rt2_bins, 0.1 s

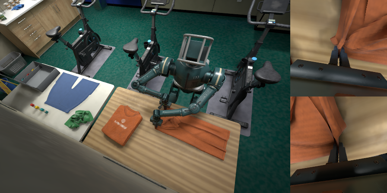R 279 -137 818, -1 0 -100, -10 -100 0, 5. L 494 -153 819, 17 -2 -98, 8 100 0, 6. Base. Camera 869 80 2079, -43 -32 -85, -41 90 -13

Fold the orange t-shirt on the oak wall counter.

0 129 127 133 128 128 128 255 129 127 133 125 128 128 242 128 128 128
